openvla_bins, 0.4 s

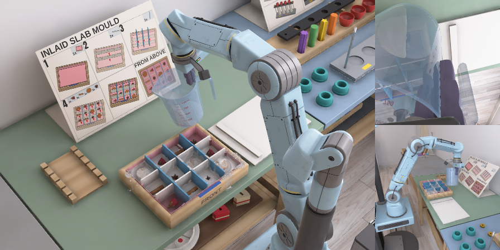R 9 -131 1577, 18 64 75, 66 -64 38, 3. Base. Camera 2014, 0 -70 -71

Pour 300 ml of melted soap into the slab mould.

155 99 171 126 153 182 0 128 128 128
